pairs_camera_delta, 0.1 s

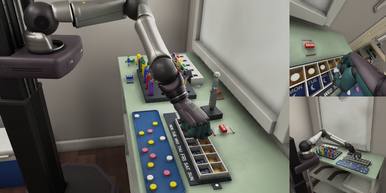R 159 132 808, 1 89 46, 76 29 -58, 4, tips 18 32 106, 18 59 108, 6 43 68, -10 41 61, -21 40 55. Base. Camera 571, -1 -86 -51

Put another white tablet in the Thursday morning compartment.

position x=+32 y=+15 z=+8 rotation rx=-4.5 ry=-4.4 rz=+0.6 grip=-3 thumb thumb_x=+0 thumb_y=+2 thumb_z=-1 index index_x=+1 index_y=-3 index_z=-2 middle middle_x=+0 middle_y=+0 middle_z=+1 ring ring_x=+0 ring_y=+0 ring_z=+0 little little_x=+0 little_y=+0 little_z=+0
